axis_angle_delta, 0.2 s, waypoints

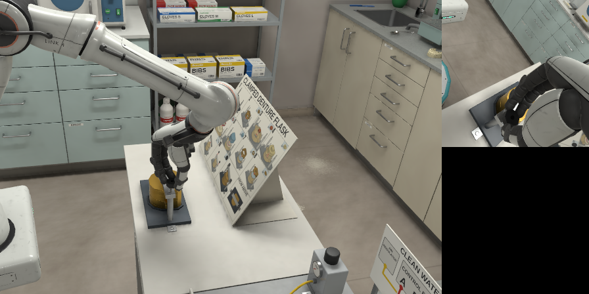R 523 -24 152, 4 -1 -100, -31 95 -2, 22, tips 21 44 176, 34 88 177, 9 87 178, -15 61 79, -31 59 72. Base. Camera 225 -909 824, 37 77 -52, 91 -40 6

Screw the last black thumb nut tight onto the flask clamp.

position: -0.3 1.2 -0.8; rotation: 0.14 0.40 0.90 3.5; gripper: 0.8; thumb: 0.1 1.4 -0.4; index: -0.1 -0.7 -0.2; middle: 0.0 -0.8 -0.3; ring: 0.0 0.1 0.0; little: 0.1 -0.1 0.1
base: 0.0 0.0 0.0
